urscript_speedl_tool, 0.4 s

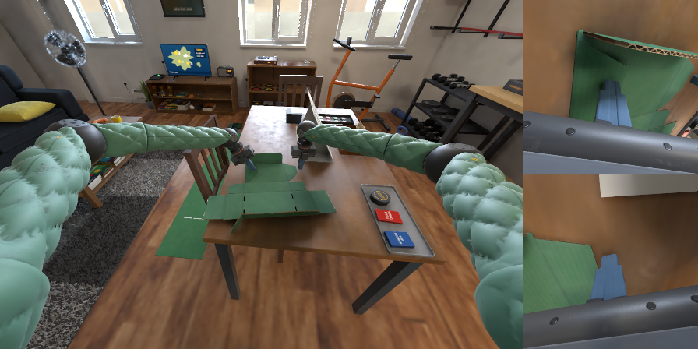R 202 623 786, 0 100 0, 100 0 7, 0. L -45 618 768, 50 86 3, 86 -50 6, 0. Base. Head 0 40. Camera 640, 0 65 76, 100 0 0

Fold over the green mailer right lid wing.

speedl(in_tool([-0.001, -0.024, 0.015, 0.00, 0.00, 0.00]), a=5) # right
rq_move(254) # right
speedl(in_tool([0.000, 0.000, 0.000, 0.00, 0.00, 0.00]), a=5) # left
rq_move(255) # left
set_base([0.000, 0.000, 0.000])
set_head([0.00, 0.00])
